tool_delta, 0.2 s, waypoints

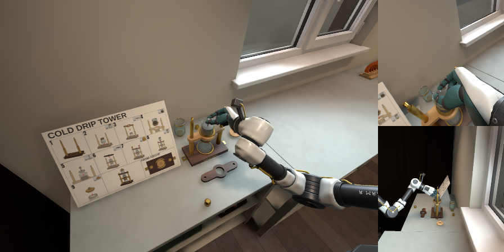R 88 455 513, -77 56 30, 36 -1 93, 3, tips 16 34 124, 16 59 126, 6 44 67, -10 42 59, -21 41 54. Base. Camera 662, 1 69 72, 100 -1 0

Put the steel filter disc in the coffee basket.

R496500503500500500497t501505499i501495499m500500500r500500500l500500500
